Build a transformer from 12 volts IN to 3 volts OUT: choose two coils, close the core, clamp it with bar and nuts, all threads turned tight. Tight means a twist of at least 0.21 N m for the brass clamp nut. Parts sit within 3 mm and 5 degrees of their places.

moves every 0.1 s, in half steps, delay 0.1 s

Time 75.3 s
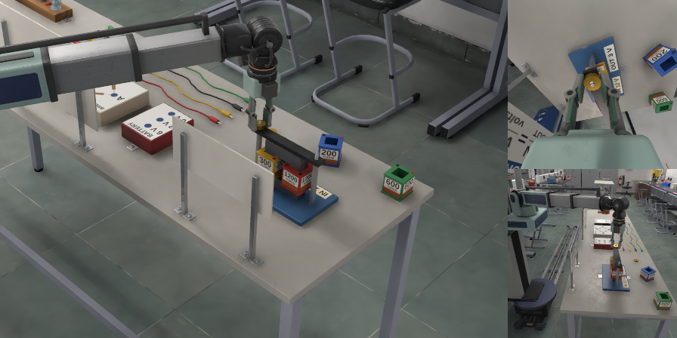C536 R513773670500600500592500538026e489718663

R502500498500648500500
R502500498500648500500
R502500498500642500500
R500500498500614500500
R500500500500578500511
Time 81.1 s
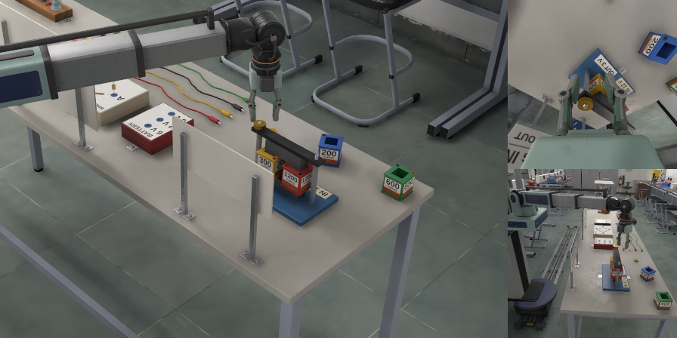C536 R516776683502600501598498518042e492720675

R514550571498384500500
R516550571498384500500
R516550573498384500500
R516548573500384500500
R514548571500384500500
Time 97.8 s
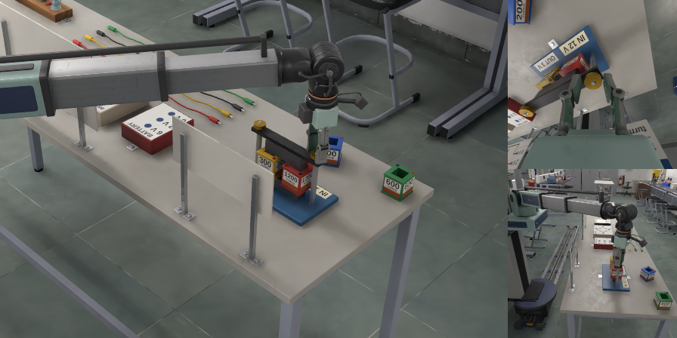C536 R545772640500600500532500405038e520717637

R500500500500450500500
R500500500500404500500
R500500500500370500500
R500500500500358500500
R500500500500354500500
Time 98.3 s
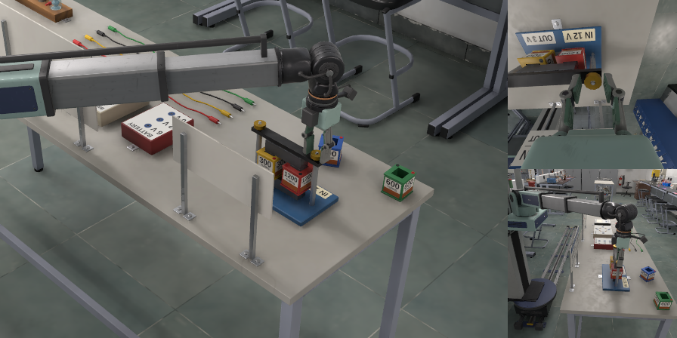C536 R545772640500600500578500438038e520717637

R500500500500352500500
R500500500500352500500
R500500500500352500500
R500500500500352500500
R500500500500352500500
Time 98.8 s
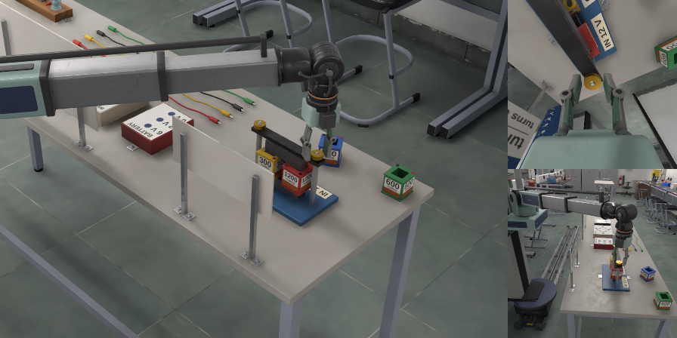C536 R545772640500600500590500543038e520717637

R500500500500354500500
R500500500500354500500
R500500500500354500500
R500500500500352500500
R500500500500352500500
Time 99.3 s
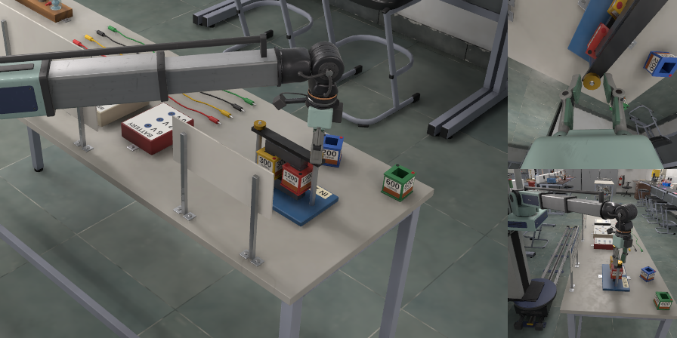C536 R545772640500600500502500600038e520717637

R500500500500352500500
R500500500500352500500
R500500500500352500500
R500500500500354500500
R500500500500354500500
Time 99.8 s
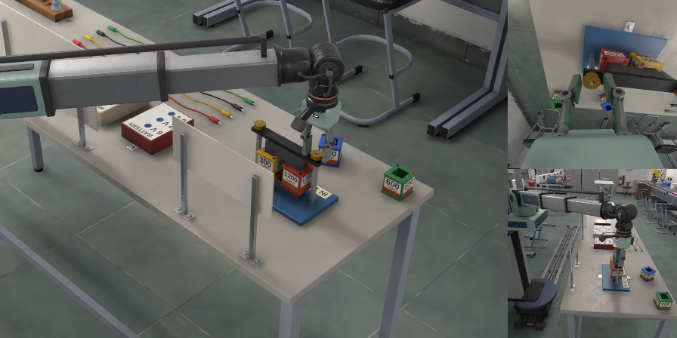C536 R545772640500600500411500545038e520717637

R500500500500352500500
R500500500500352500500
R500500500500352500500
R500500500500358500500
R500500500500388500500
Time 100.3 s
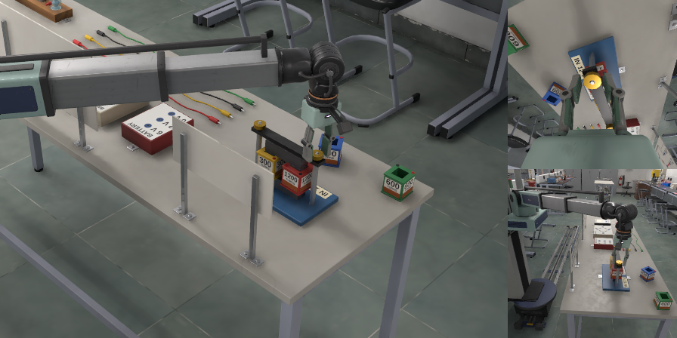C536 R545772640500600500420500440038e520717637

R500500500500422500462
R500500500500458500500
hold
hold
hold
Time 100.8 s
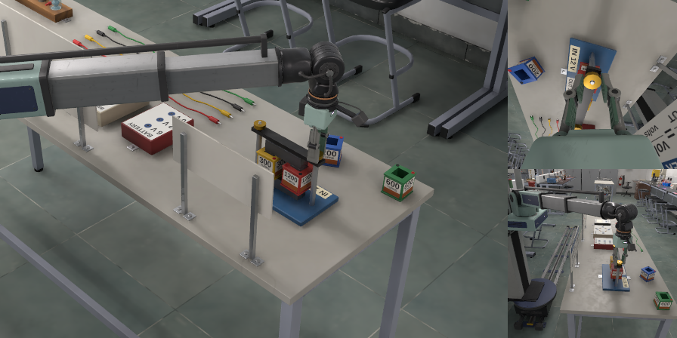C536 R545772640500600500456500410028e520717637

hold
R500500500500550498500
R500500500500600498500
R500500500500634500500
R500500500500644500500
R500500500500646500500
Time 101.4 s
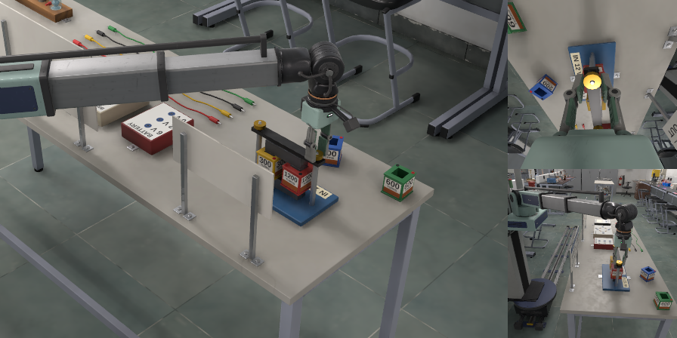C536 R545772640500600500420500440028e520717637

R500500500500648500500
R500500500500648500500
R500500500500648500500
R498500498500648500500
R498500498500648500500
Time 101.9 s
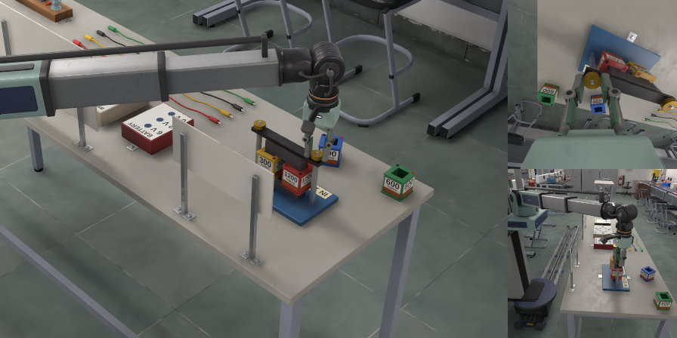C536 R545772640500600500411500545028e520717637

R498500500500648500500
R498500500500646500500
R498500500500646500500
R498500500500648500500
R498500500500648500500
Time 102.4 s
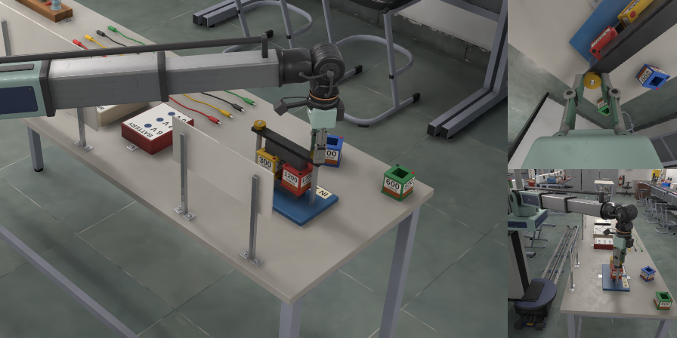C536 R545772639500600500501500600028e520717637

R498500500500648500500
R498500502500648500500
R498500502500648500500
R498500502500646500500
R498500502500646500500
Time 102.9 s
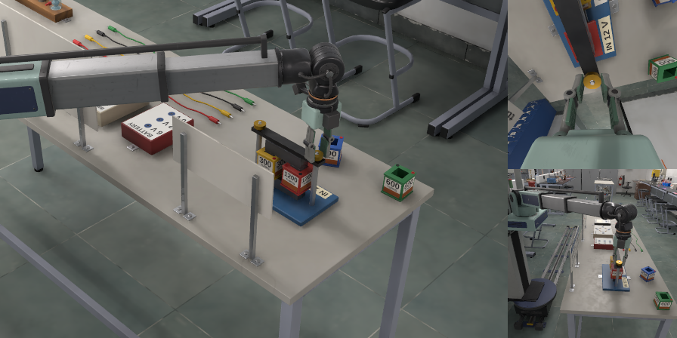C536 R545772639500600500590500543028e520717637

R498500502500648500500
R498500502500648500500
R500500502500648500500
R500500502500642500500
R500500502500614500500
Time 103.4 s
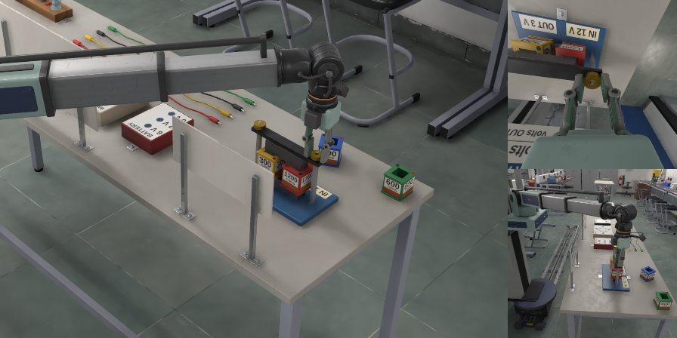C536 R545772639500600500578500438028e520717637

R500500502500578500510
R500500502500542500500
hold
hold
R500500500500492500500
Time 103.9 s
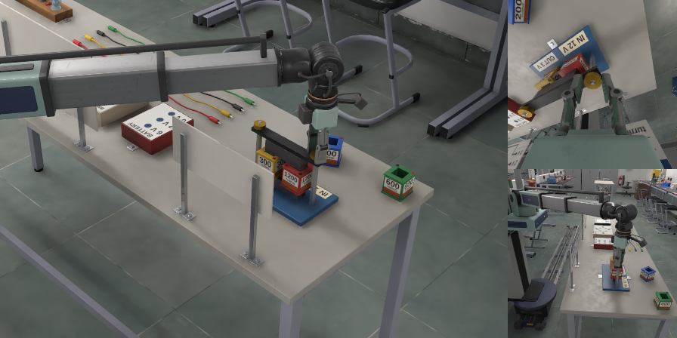C536 R545772640500600500532500405039e520717637

R500500500500450500500
R500500500500404500500
R500500500500370500500
R500500498500356500500
R500500500500354500500
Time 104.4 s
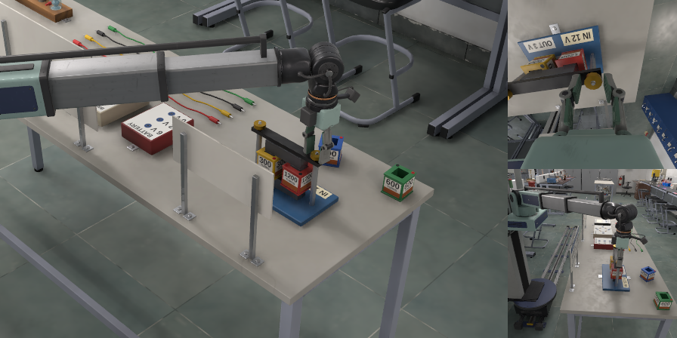C536 R545772640500600500563500422038e520717637

R500500500500352500500
R500500500500352500500
R500500500500352500500
R500500500500354500500
R500500500500354500500
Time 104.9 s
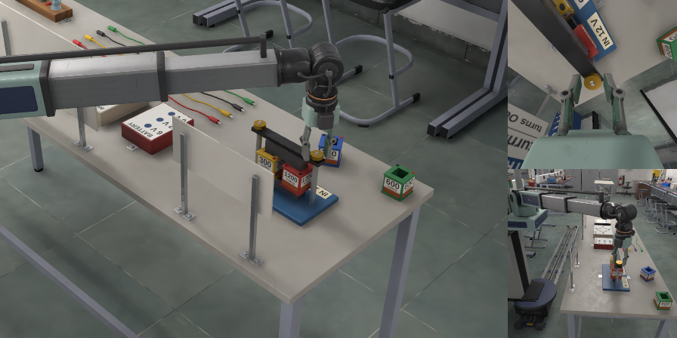C536 R545772640500600500595500533038e520717637

R500500500500352500500
R500500500500352500500
R500500500500352500500
R500500500498354500500
R500500500498352500500
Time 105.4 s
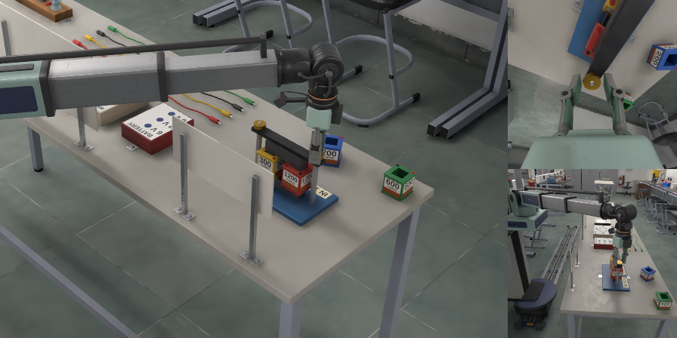C536 R545772640500600500512500599038e520717637

R500500500500352500500
R500500500500352500500
R500500500500354500500
R500500500500354500500
R500500500500352500500
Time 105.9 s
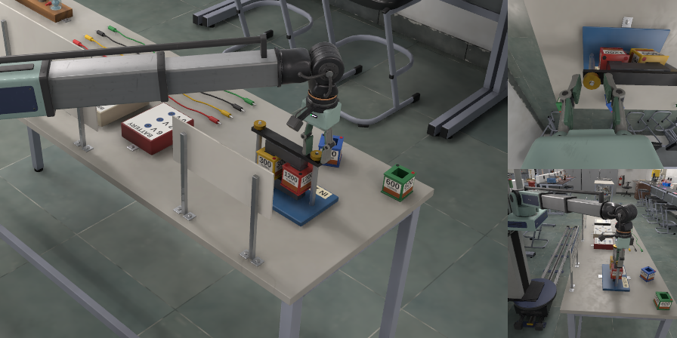C536 R545772640500600500416500555038e520717637

R500500500500352500500
R500500500500352500500
R500500500500354500500
R500500500500358500500
R500500500500386500500
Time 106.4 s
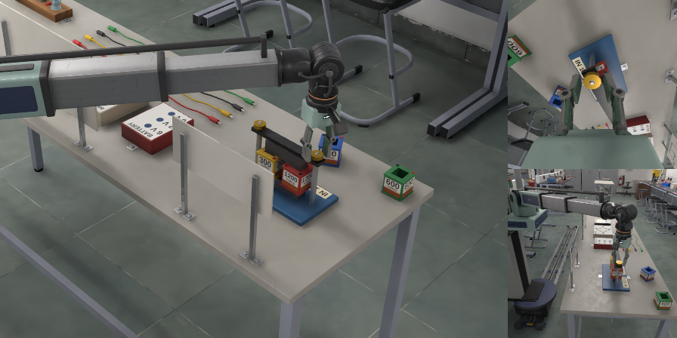C536 R545772640500600500414500449038e520717637

R500500500500422500462
R500500500500458500500
hold
hold
hold
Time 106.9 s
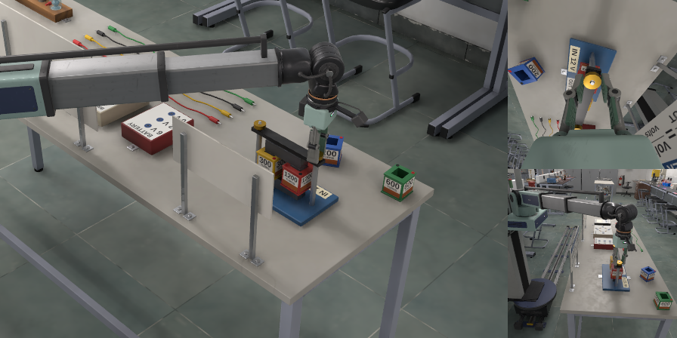C536 R545772640500600500456500410028e520717637

hold
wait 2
R500500500500550500500
R500500500500600500500
R500500500500636500500
R500500500500644500500
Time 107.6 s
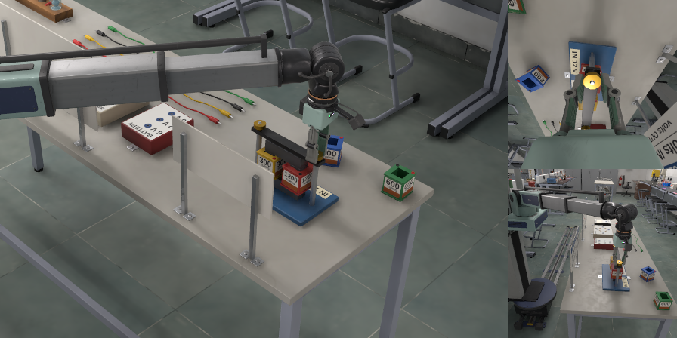C536 R545772640500600500435500424028e520717637

R500500500500646500500
R500500500500646500500
R500500500500648500500
R500500500500648500500
R498500500500648500500
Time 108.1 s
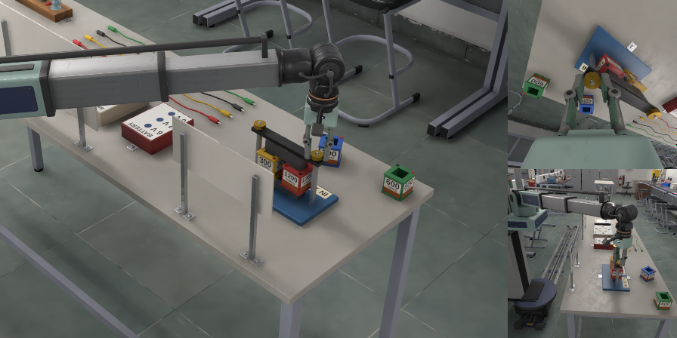C536 R545772640500600500403500524028e520717637

R498500500500648500500
R498500500500648500500
R498500500500648500500
R498500500500646500500
R498500500500646500500
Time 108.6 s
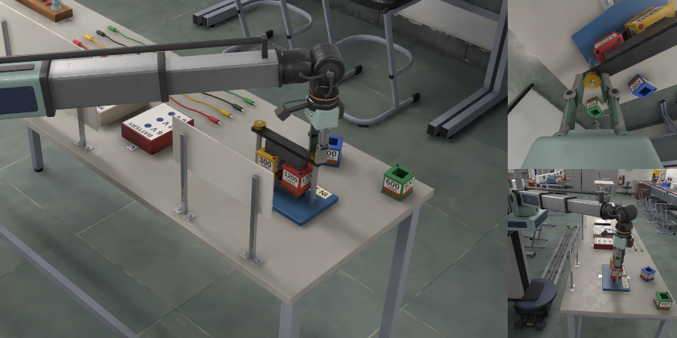C536 R545772640500600500479500598028e520717637

R498500500500648500500
R498500502500648500500
R498500502500648500500
R498500502500648502500
R498500502500648502500
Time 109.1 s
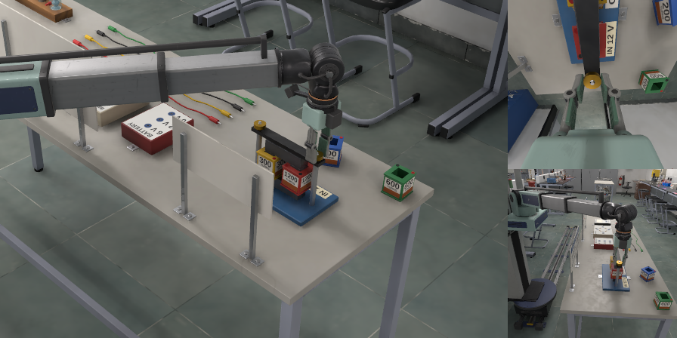C536 R545772639500600500579500562028e520717637

R498500502500646502500
R498500502500646500500
R498500502500648500500
R500500502500648500500
R500500502500642500500
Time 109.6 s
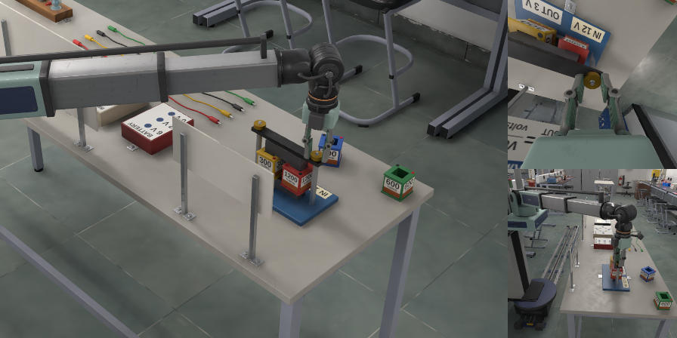C536 R545772639500600500590500457028e520717637

R500500502500612500500
R500500502500578500510
R500500502500542500500
hold
hold
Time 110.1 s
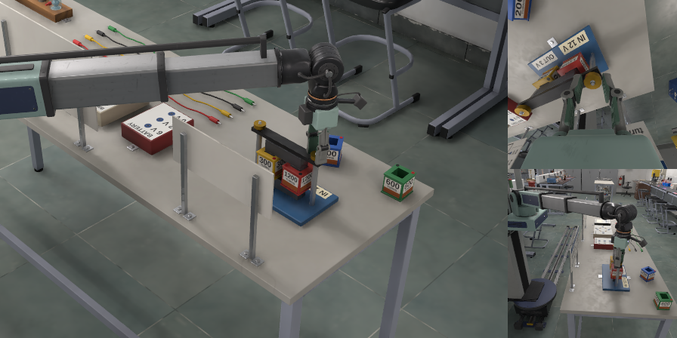C536 R545773640500600500534500406038e520717637

R500500500500494500500
R500500500500452500500
R500500500500408500500
R500500500500374500500
R500500500500362500500
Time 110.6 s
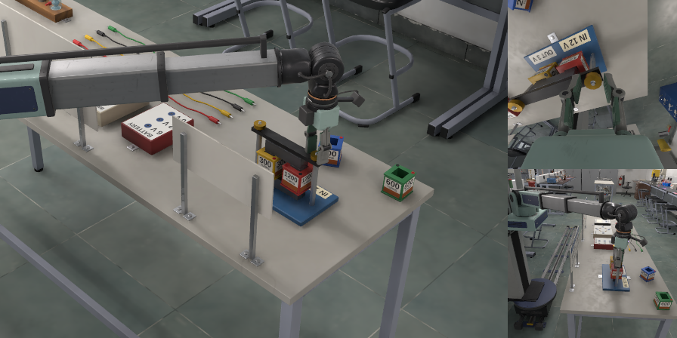C536 R545773640500600500554500416038e520717637

R500500500500360500500
R500500500500358500500
R500500500500358500500
R500500500500358500500
R500500500500360500500
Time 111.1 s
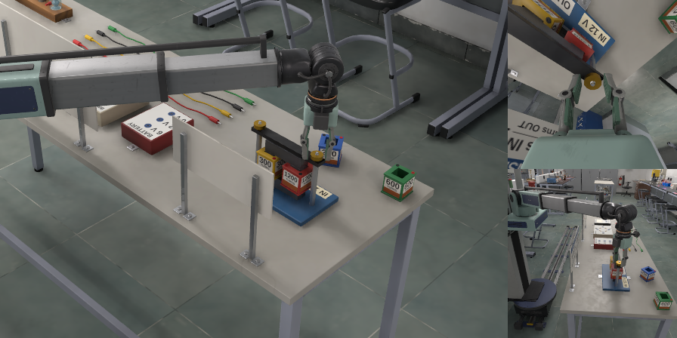C536 R545773640500600500600500495038e520717637

R500500500500360500500
R500500500500358500500
R500500500500358500500
R500500500500358500500
R500500500500364500500
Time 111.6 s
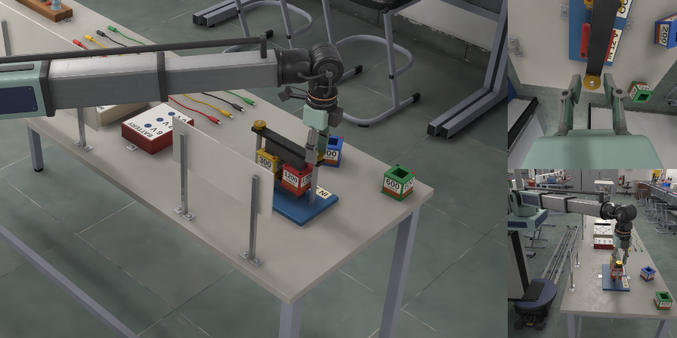C536 R545773640500600500543500590038e520717637

R500500500500390500500
R500500500500424500462
R500500500500460500500
hold
R500500502500494500500
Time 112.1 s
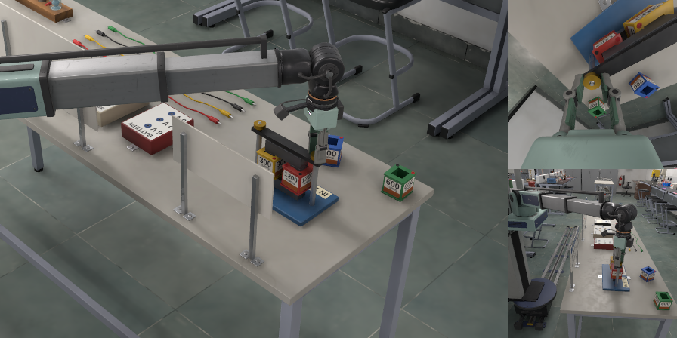C536 R545773640500600500472500596029e520717637

hold
R500500500500500500500
hold
hold
R500500502500544500500
R500500502500588500500
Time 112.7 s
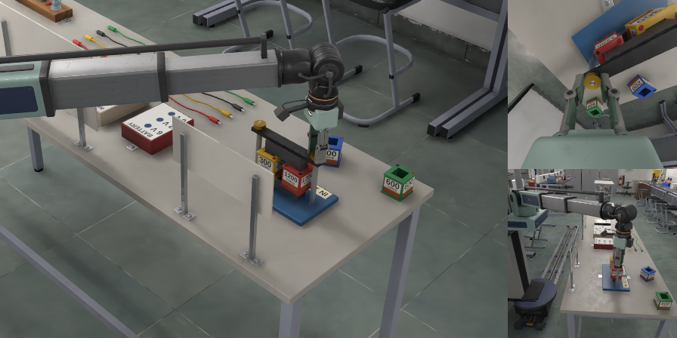C536 R545772639500600500468500595027e520717637

R500500502500618500500
R500500502500626500500
R500500500500628500500
R500500500500630500500
R500500500500630500500
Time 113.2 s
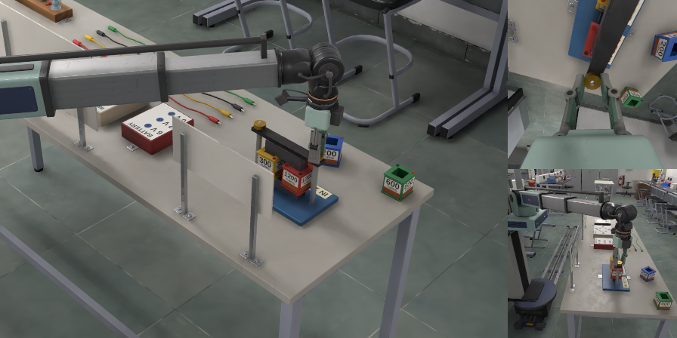C536 R545773640500600500545500589027e520717637

R500500500500630500500
R500500500500628500500
R500500500500628500500
R500500500500630500500
R500500500500624500500
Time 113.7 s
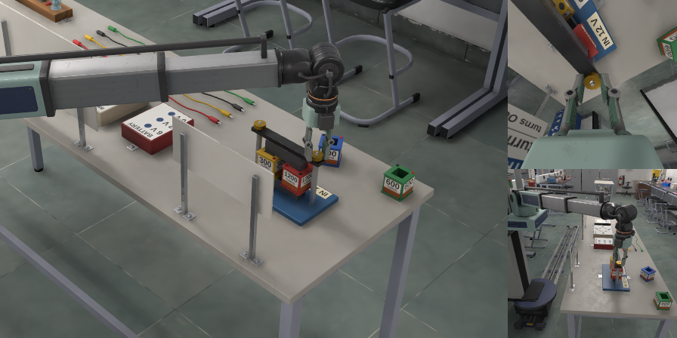C536 R545773640500600500599500512027e520717637

R500500500500596500500
R498500500500562500500
R498500500500530500500
R498500500500512500500
hold
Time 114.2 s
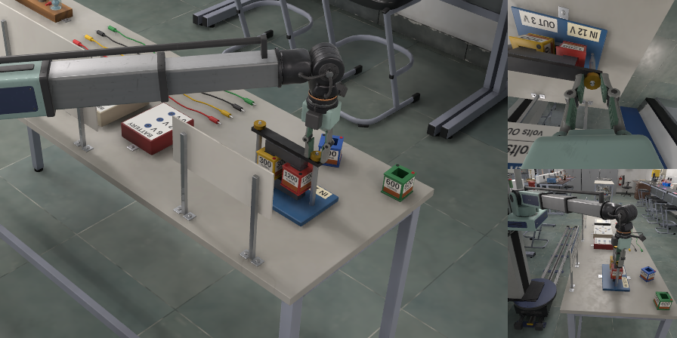C536 R545773640500600500586500450027e520717637

hold
hold
R498500500500516500500
R498500500500532500500
R498500500500544500500
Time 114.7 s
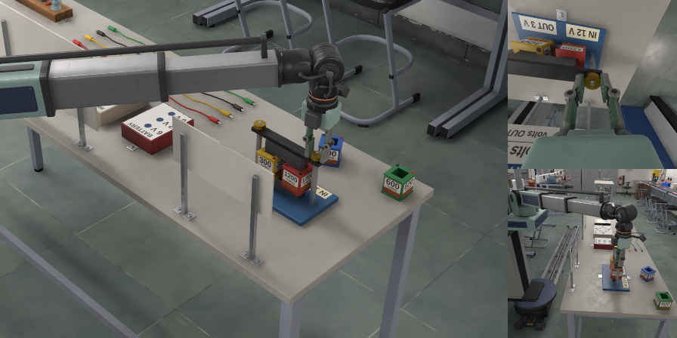C536 R545773640500600500583500444027e520717637

R498500500500546500500
R498500500500538500500
R498500500500526500500
R498500500500514500500
hold
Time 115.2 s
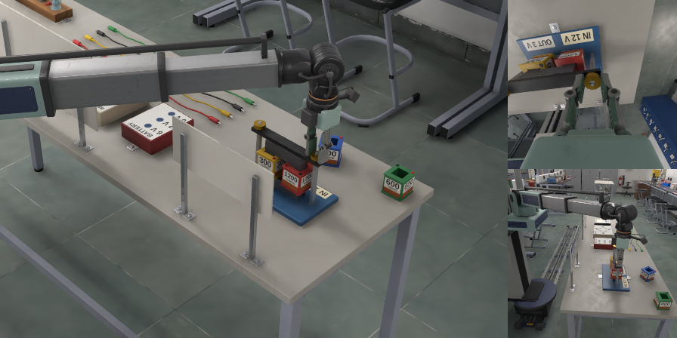C536 R545773640500600500564500423027e520717637

R498500500500502500500
hold
hold
R498500500500516500500
R498500500500532500500
R498500500500544500500
